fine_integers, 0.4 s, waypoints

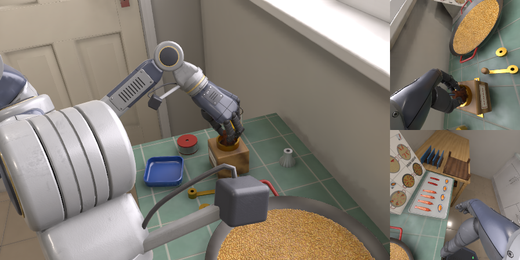R 459 -257 279, 25 18 -95, -2 -98 -19, 96, tips 15 -12 123, 21 106 124, 4 106 125, -13 107 122, -28 104 102. L 534 346 111, 23 24 -94, -73 68 0, 14, tips 15 -32 124, 24 -60 125, 6 -62 125, -10 -40 60, -21 -40 54. Base. Camera 481 -351 633, -3 81 -58, 100 -3 -8
45860,-25654,27901,-29282,621,-3767,9600,1493,-1203,12306,2112,10564,12424,394,10632,12533,-1256,10668,12163,-2814,10436,10223,53393,34639,11126,-11236,25927,1934,1388,1545,-3213,12421,2381,-6015,12494,646,-6187,12529,-951,-4015,5983,-2094,-3997,5384,0,0,0

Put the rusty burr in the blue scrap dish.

45856,-25660,27899,-29270,621,-3782,9600,1492,-1200,12307,2113,10562,12425,393,10631,12533,-1256,10666,12164,-2815,10434,10224,53377,34638,13512,-11232,25925,1937,23,1628,-4343,12108,2282,-5535,12341,592,-5540,12251,-949,-4113,5736,-2104,-4095,5150,-13,-1,0
